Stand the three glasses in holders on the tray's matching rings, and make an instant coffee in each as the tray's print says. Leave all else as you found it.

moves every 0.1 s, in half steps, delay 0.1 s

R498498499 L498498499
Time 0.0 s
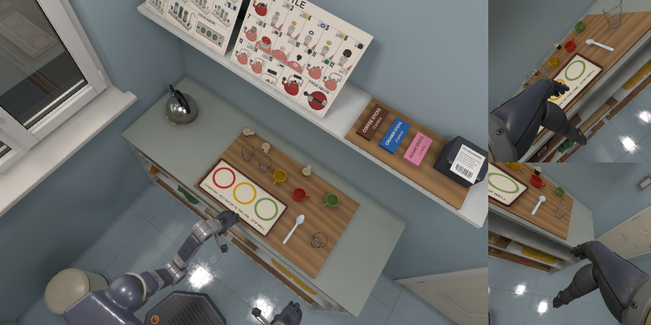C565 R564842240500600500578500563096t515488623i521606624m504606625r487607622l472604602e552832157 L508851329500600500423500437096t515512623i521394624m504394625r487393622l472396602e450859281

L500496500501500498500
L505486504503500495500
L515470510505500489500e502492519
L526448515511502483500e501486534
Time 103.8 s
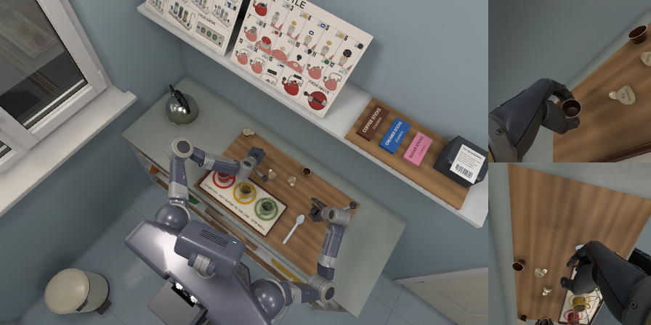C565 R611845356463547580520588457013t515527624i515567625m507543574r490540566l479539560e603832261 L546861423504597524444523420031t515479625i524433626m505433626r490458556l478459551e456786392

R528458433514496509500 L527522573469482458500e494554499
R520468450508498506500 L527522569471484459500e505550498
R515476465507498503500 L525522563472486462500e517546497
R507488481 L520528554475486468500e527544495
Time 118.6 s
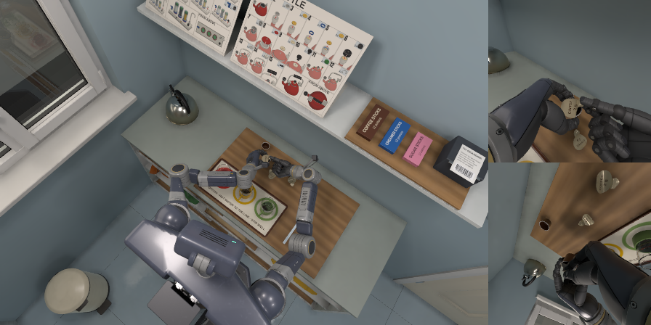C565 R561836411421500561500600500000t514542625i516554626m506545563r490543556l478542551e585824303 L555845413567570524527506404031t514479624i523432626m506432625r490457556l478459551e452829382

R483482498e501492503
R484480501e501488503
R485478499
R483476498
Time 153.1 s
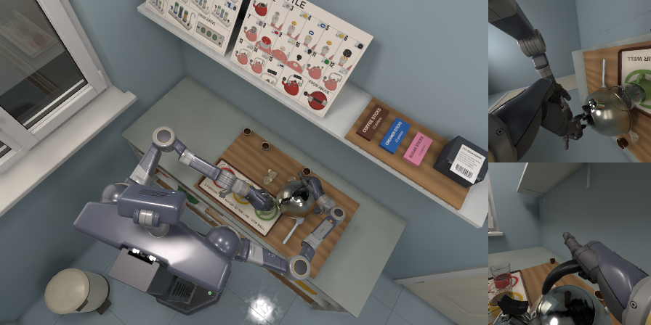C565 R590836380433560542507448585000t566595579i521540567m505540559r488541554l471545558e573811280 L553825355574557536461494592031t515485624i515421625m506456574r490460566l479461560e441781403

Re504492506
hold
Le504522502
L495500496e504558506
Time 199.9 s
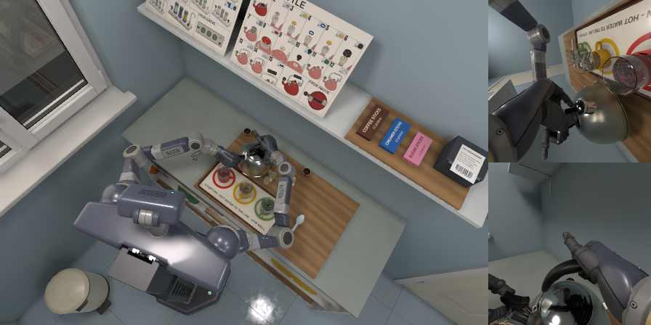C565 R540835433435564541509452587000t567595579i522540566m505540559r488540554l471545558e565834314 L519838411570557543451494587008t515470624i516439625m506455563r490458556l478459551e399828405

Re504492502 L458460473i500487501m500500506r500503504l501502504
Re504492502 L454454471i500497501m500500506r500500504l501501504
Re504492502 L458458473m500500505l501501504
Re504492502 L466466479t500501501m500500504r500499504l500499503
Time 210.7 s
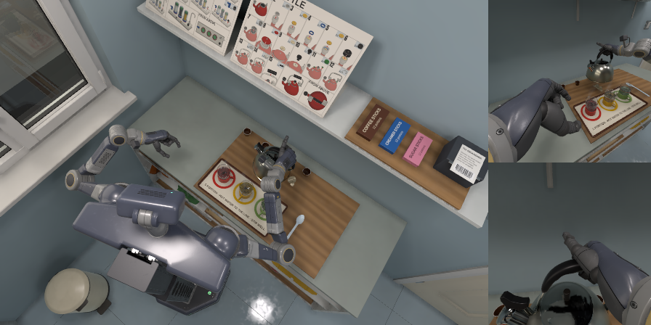C565 R571817415496566575581457541000t567595579i522540566m505540559r488540554l471545558e566836298 L444809406554578469431519430032t515486625i515421626m506456574r490460566l478461560e344822372

Re503496499 L487496498491494500500
Re504496502
Re503494499
R498492495499500502500e504494500
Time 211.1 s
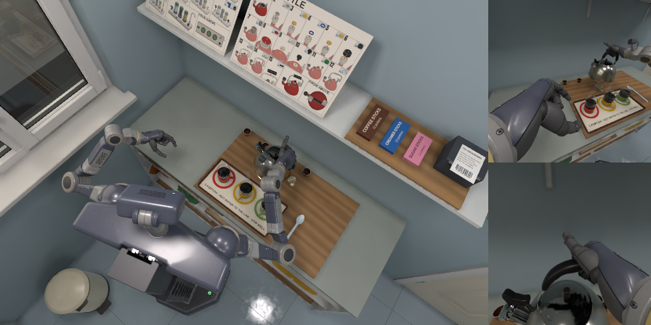C565 R571817415497566575581457541000t567595579i522541566m505540559r488540554l471545558e566836298 L441808406556575465435513425032t515486625i515421626m506456574r490460566l478461560e343822370

Re504494500
Re504496502
R497494496498500504500e505494503
R495492496e506494501
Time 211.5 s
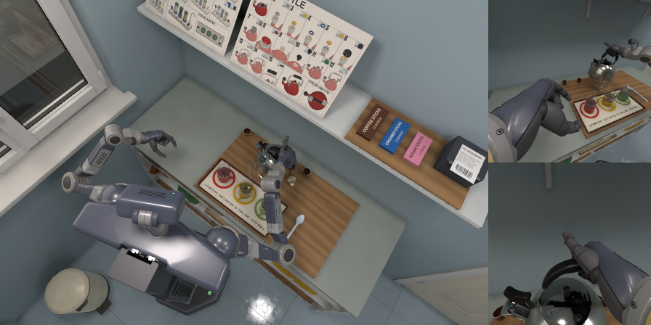C565 R571817415497565576581457541000t567595579i522541566m505540559r488540554l471545558e565836298 L441808406556575465435513425032t515486625i515421626m506456574r490460566l478461560e343822370

Re504494500
hold
B500500501
B502502508
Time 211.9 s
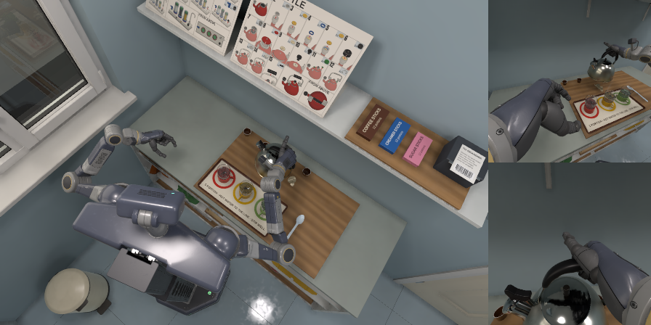C565 R571817415496565576581457540000t567595579i522541566m505540559r488540554l471545558e566836298 L441808405556575465435513425032t515486625i515421626m506456574r490460566l478461560e343822370

B504505518
Rl500500499 L496500500 B506508530
B507512540
B509515550
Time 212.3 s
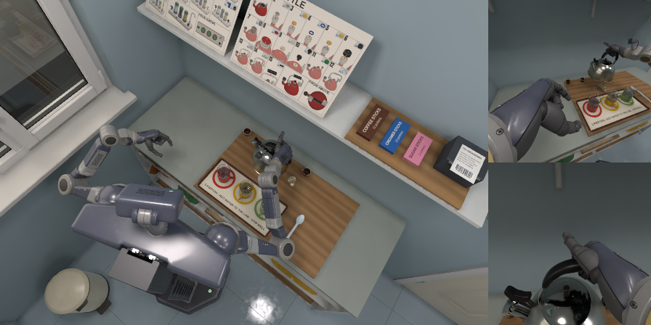C565 R564817423492565576579457545000t566595579i522541566m505540559r488540554l471545558e564835306 L435808407557576468439513422032t515486625i515421626m506456574r490460566l478461560e338822366

B511516558
Rl500500498 B512518565
B512520570
B513521573
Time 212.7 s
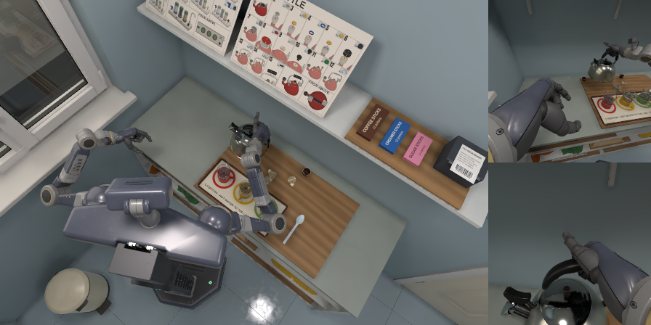C565 R535817448479565573569457558000t567595579i522541566m505540559r488540554l471545558e556835334 L411808410562576479454513412032t515486625i515421626m506456574r490460566l478461560e323822353

B513521575
R499490493499500502500 B513522576
R501492494 B513521575
B513520572
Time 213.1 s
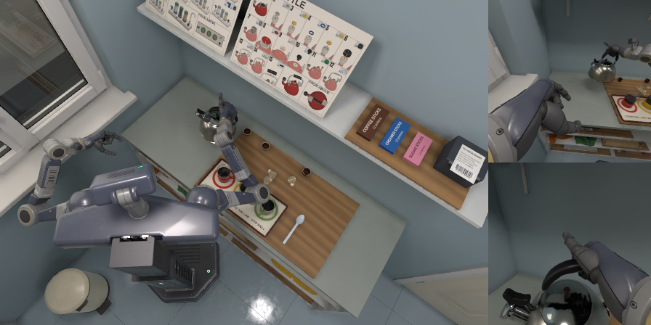C565 R491817473463565566554458573000t567595579i522541566m505540559r488540554l471544557e538835367 L379808408565575494476513404032t515486625i515421626m506456574r490460566l478461560e307822332

B512519567
B511517560
B510514552
B508512543
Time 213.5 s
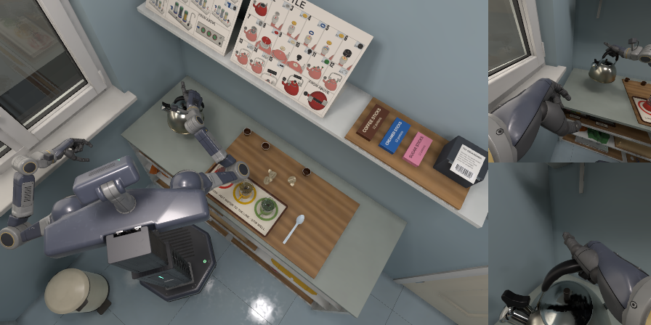C565 R447817487450565557538458582000t567595579i522541566m505540559r488540554l471544557e516836392 L351808399565575508496513401032t515486625i515421626m506456574r490460566l478461560e297822310

B506509533
R504494495 B504506522
B502503511
hold
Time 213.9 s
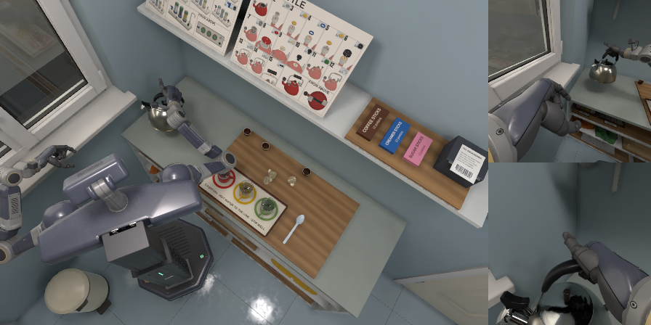C565 R424817490444565551529458586000t567595579i522541566m505540559r488540554l471544557e503836404 L338808392564575515507513401032t515486625i515421626m506456574r490460566l478461560e294822298

hold
hold
R503492495497500501500
Re503494504
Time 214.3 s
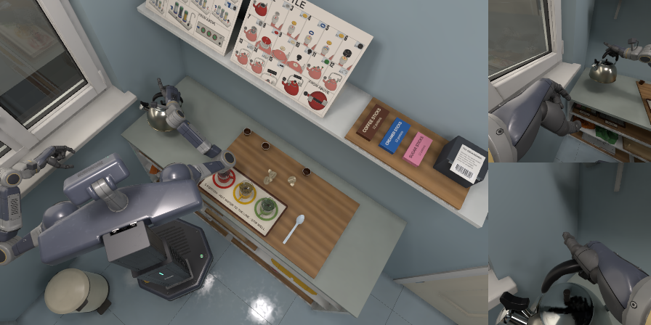C565 R423817490443565551529458586000t566595579i522540566m505540559r488540554l471544557e502836404 L338808392564576515507513401032t515486625i515421626m506456574r490460566l478461560e294822297

R499496497
R500496496
hold
hold
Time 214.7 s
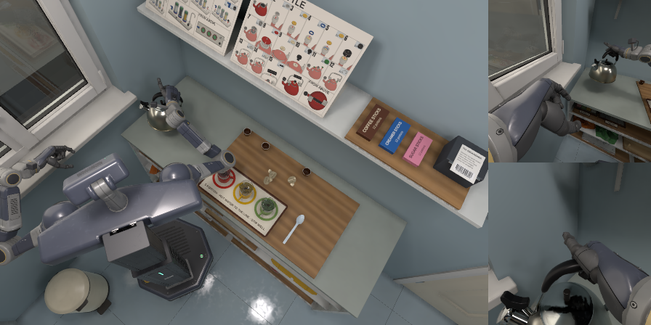C565 R423817490443565550529458586000t566595579i522540566m505540559r488540554l471544557e502836404 L338808392564575515507513401032t515486625i515421626m506456574r490460566l478461560e294822298

R502494496
hold
hold
R505496498497506501500
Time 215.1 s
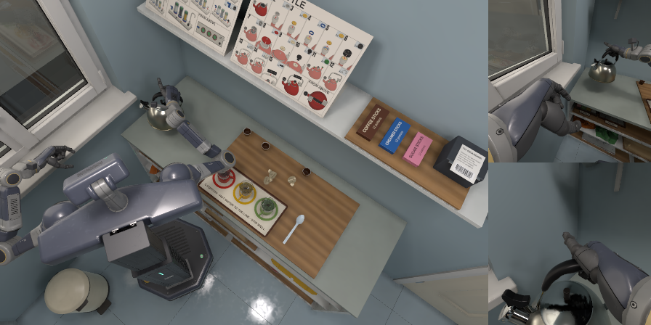C565 R423817490443565551529458586000t566595579i522541566m505540559r488540554l471544557e502836404 L338808392564575515507513401032t515486625i515421626m506456574r490460566l478461560e294822297

R511502505497512501500
R512508508497514501500
R514508509496518500500
R517510511496522498500
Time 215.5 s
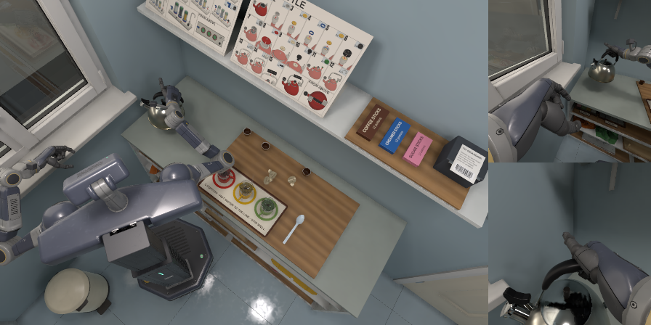C565 R425819492447565554535459584000t566595579i522541566m505540559r488540554l471544557e500837404 L338808392564575515507513401032t515486625i515421626m506456574r490460566l478461560e294822297

R522512515498526499500
R523520520497530501500
R523520522497534501500
R525520521497536501500
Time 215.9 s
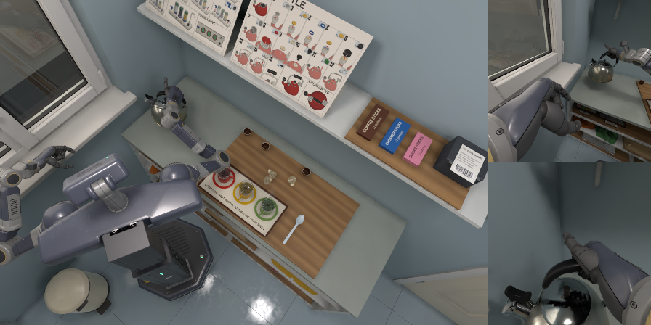C565 R429823497459566563551459576000t566595579i522541566m505540559r488540554l471544557e495840406 L338808392564576515507513401032t515486625i515421626m506456574r490460566l478461560e294822297

R525520521497536501500
R524520523496534500500m501504495e472496522
R523518522496532500500e473492524
R520516519497530501500e473492523
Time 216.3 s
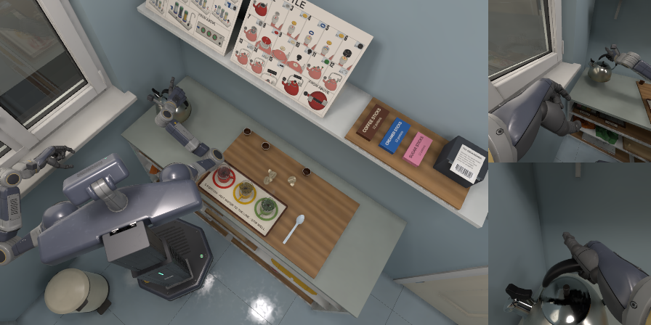C565 R435829503477566571569460560000t566595579i522541566m505540559r488540554l471544557e487842410 L338808392564575515507513401032t515486625i515421626m506456574r490460566l478461560e294822297

R519514516498528499500e472492522
R521512517498528499500e472490522
R519512516497526501500e473490520
R515510514498524504500e473488520
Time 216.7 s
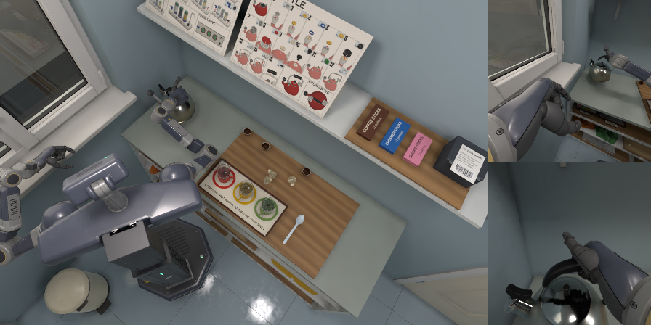C565 R441834508494567574580459544000t566595579i522541566m505540559r488540554l471544557e481840414 L338808392564575515507513401032t515486625i515421626m506456574r490460566l478461560e294822297

R514510513499522502500e475488519
R514510511497520501500e477490515
R513516511497518501500e476492513
R510524507499514502500e479496507
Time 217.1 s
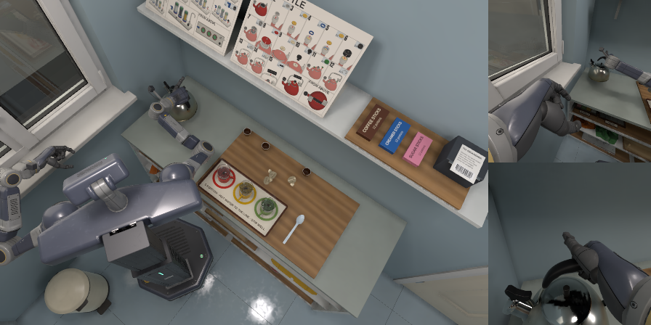C565 R444838512506567574587460529000t566595579i522541566m505540559r488540554l471544557e476838418 L338808392564575515507513401032t515486625i515421626m506456574r490460566l478461560e294822297

R507528503498510504500e483502503
R504526500498506504500e489504499
R503524499499504502500e493506497
R501522498e495506497
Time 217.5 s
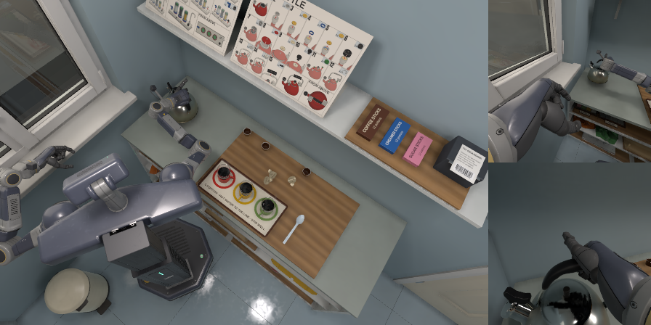C565 R446845514512567573589460522000t567595579i522541566m505540559r488540554l471544557e472839418 L338808392564575515507513401032t515486625i515421626m506456574r490460566l478461560e294822297

R498516495e496504498
R499508493e499502497
R503504495e498502499
R504502497e498500499
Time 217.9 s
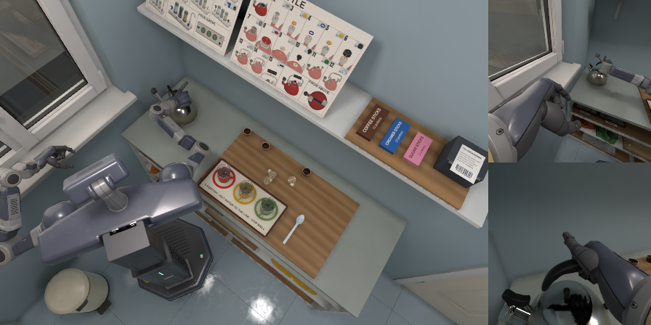C565 R446850514512567573589460522000t567595579i522541566m505540559r488540554l471544557e472840417 L338808392564575515507513401032t515486625i515421626m506456574r490460566l478461560e294822297

Re497498501
hold
hold
hold
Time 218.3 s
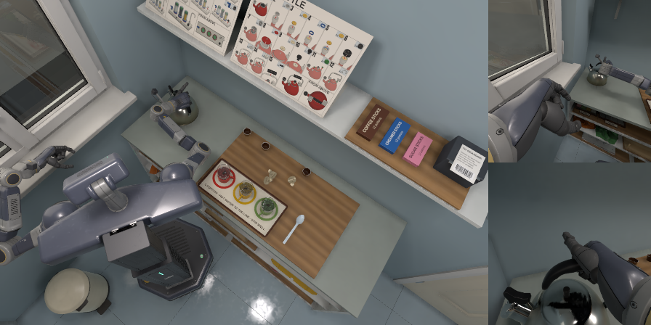C565 R446852514512567573589460522000t567595579i522541566m505540559r488540554l471544557e472841417 L338808392564575515507513401032t515486625i515421626m506456574r490460566l478461560e294822297

hold
R502494496
R503492499
hold
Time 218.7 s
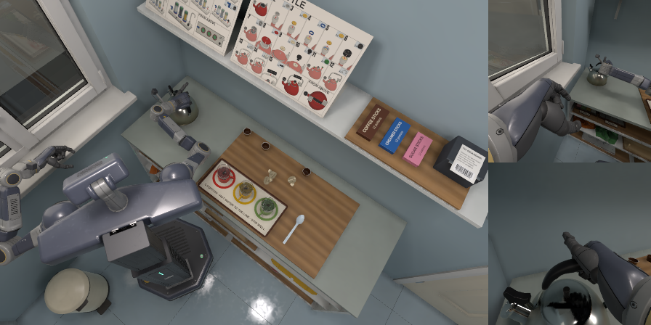C565 R446852514513568573589460522000t567595579i522541566m505540559r488540554l471544557e472841417 L338808392564575515507513401032t515486625i515421626m506456574r490460566l478461560e294822297

hold
hold
hold
R500496496502500501500i500500499m501503498r500502499l500500501
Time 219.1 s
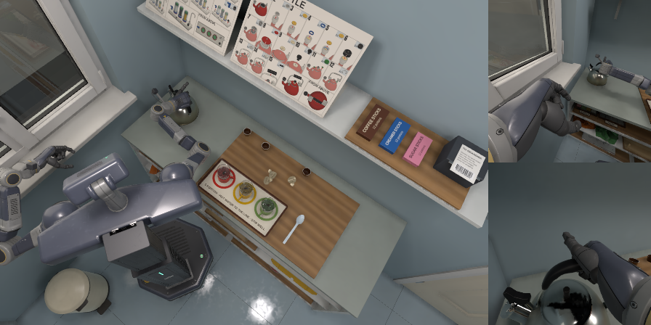C565 R447852515513568573589460522000t566595579i522541566m505540559r488540554l471544557e472840417 L338808392564575515507513401032t515486625i515421626m506456574r490460566l478461560e294822297

Ri500506514m501504519r501502518l500502513
R500498496i501524531m500523543r500519542l499513528
Ri502538535m500538548r499537548l497523530
Ri501530523m499536532r498536533l497521520
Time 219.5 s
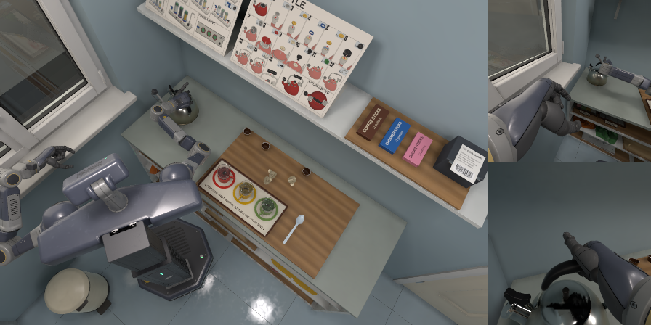C565 R447851514513566574589460521000t565595580i522546581m505543578r489541572l471545570e472841417 L338808392564575515507513401032t515486625i515421626m506456574r490460566l478461560e294822297

hold
Ri500508502m500512503r499509502l499506502
hold
hold
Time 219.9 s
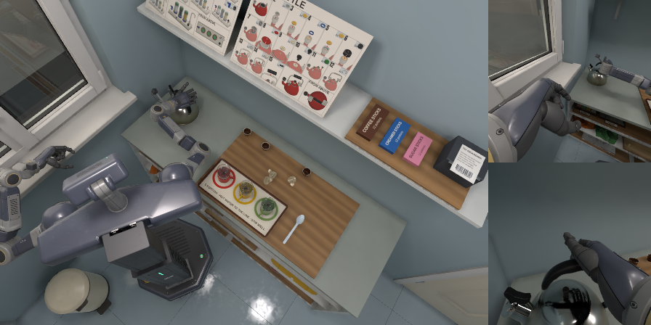C565 R446851514512567573589460521000t565596580i523577604m504579610r487577605l468566590e472841417 L338808392564575515507513401032t515486625i515421626m506456574r490460566l478461560e294822297

Rm500502500
hold
hold
hold
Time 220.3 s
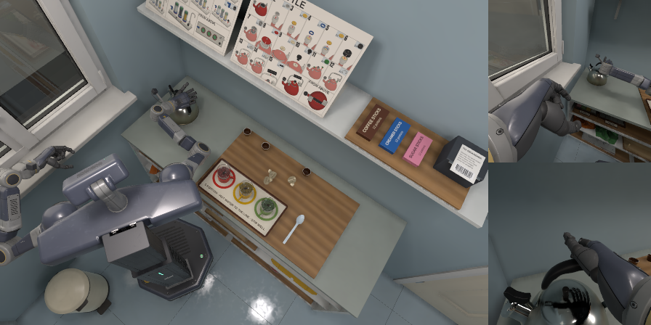C565 R446851514512567573589460521000t565596580i523581605m505584611r486578605l468568591e472841417 L338808392564575515507513401032t515486625i515421626m506456574r490460566l478461560e294822297

hold
hold
hold
hold
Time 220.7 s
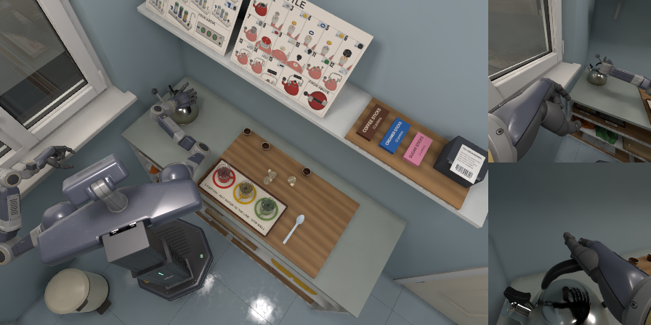C565 R446851514512567573589460521000t565596580i523581605m505584611r486578605l468568591e471841417 L338808392564575515507513401032t515486625i515421626m506456574r490460566l478461560e294822297

Rt499500501
hold
hold
R498496495
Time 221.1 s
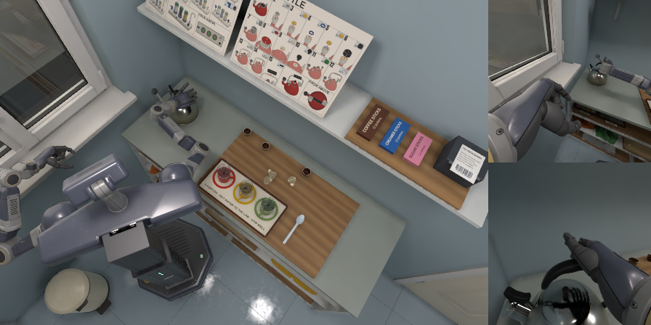C565 R446851514512567573589460521000t564596580i523581605m505584611r486578605l468568591e471841417 L338808392564575515507513401032t515486625i515421626m506456574r490460566l478461560e294822297

R489486486
R485468481t500500499
R489444481
R495428482e505476518
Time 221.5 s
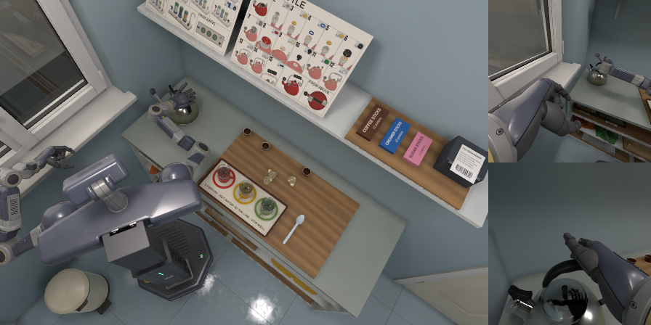C565 R444848512512567573589460521000t564596580i523581605m505584611r486578605l468568591e471840418 L338808392564575515507513401032t515486625i515421626m506456574r490460566l478461560e294822297

R499422484t501500500
R500428487
R501442489
R501462494
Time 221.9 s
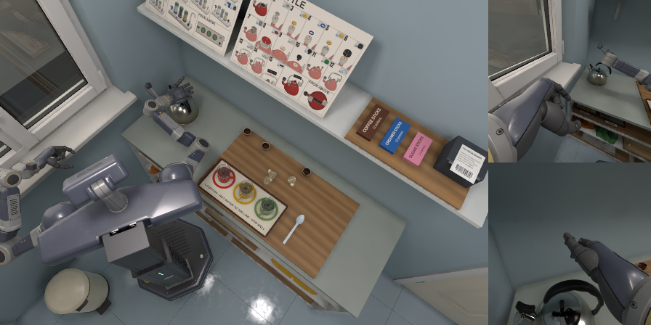C565 R443832509512567573589460521000t565596580i523581605m505584611r486578605l468568591e472835421 L338808392564575515507513401032t515486625i515421626m506456574r490460566l478461560e294822298

R500484496
hold
hold
R503498499
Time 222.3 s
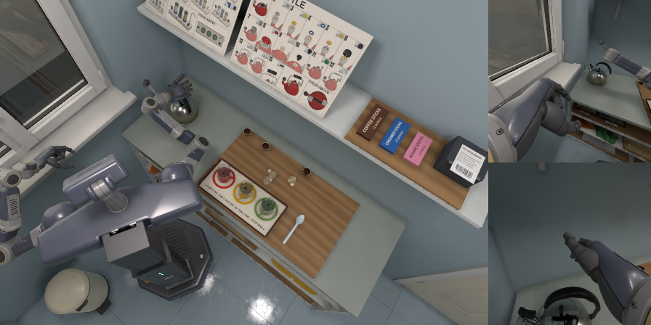C565 R443827508512567573589460521000t565596580i523581605m505584611r486578605l468568591e471834422 L338808392564575515507513401032t515486625i515421626m506456574r490460566l478461560e294822298

hold
hold
R503500499
hold
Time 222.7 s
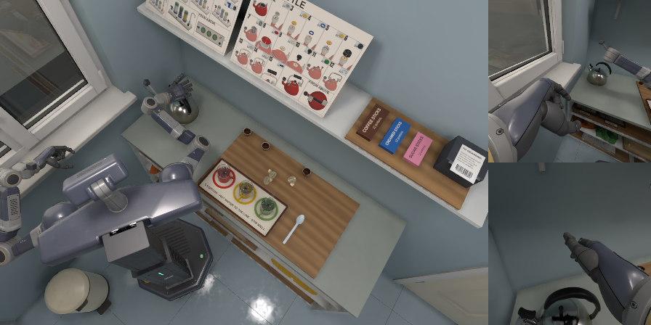C565 R443827508512567573589460521000t565596580i523581605m505584611r486578605l468568591e471834422 L338808392564575515507513401032t515486625i515421626m506456574r490460566l478461560e294822298

R503500499
hold
hold
hold
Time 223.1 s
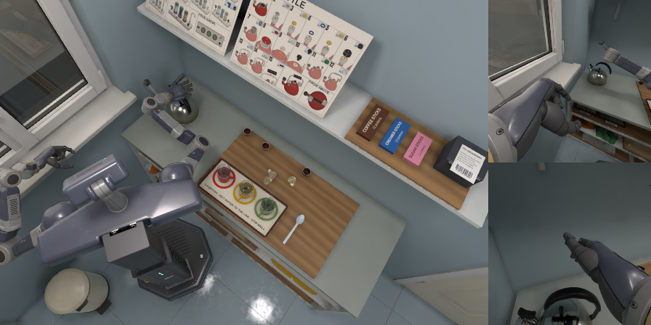C565 R443827508512567573589460521000t565596580i523581605m505584611r486578605l468568591e471834422 L338808392564575515507513401032t515486625i515421626m506456574r490460566l478461560e294822298

hold
hold
hold
hold
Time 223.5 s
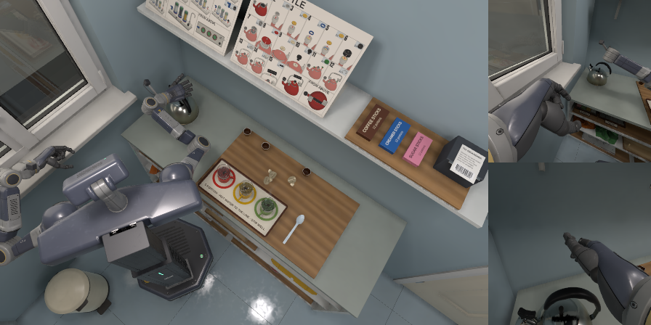C565 R443827508512567573589460521000t565596580i523581605m505584611r486578605l468568591e471834422 L338808392564575515507513401032t515486625i515421626m506456574r490460566l478461560e294822298

hold
hold
hold
hold
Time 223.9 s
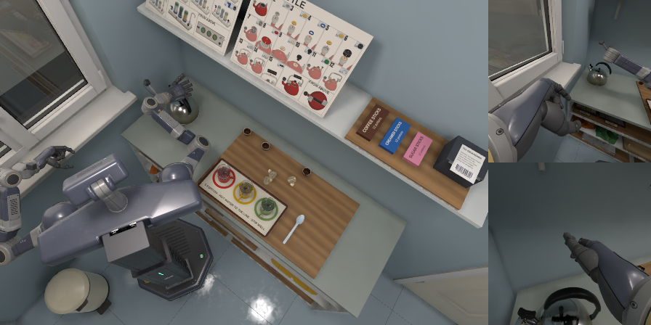C565 R443827508512567573589460521000t565596580i523581605m505584611r486578605l468568591e471834422 L338808392564575515507513401032t515486625i515421626m506456574r490460566l478461560e294822298

hold
hold
hold
hold
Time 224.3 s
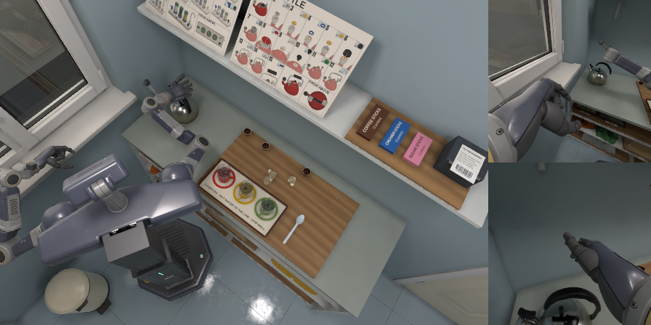C565 R443827508512567573589460521000t565596580i523581605m505584611r486578605l468568591e471834422 L338808392564575515507513401032t515486625i515421626m506456574r490460566l478461560e294822298

hold
hold
hold
hold
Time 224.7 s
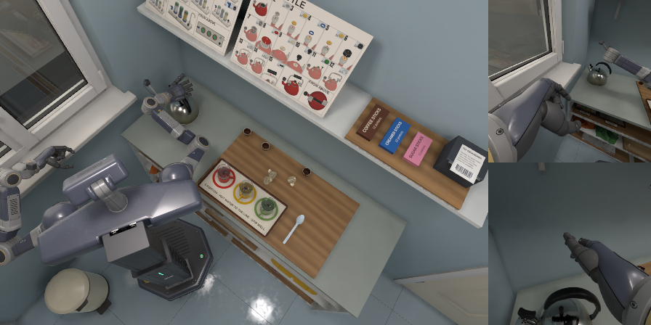C565 R443827508512567573589460521000t565596580i523581605m505584611r486578605l468568591e471834422 L338808392564575515507513401032t515486625i515421626m506456574r490460566l478461560e294822298

hold
hold
hold
hold
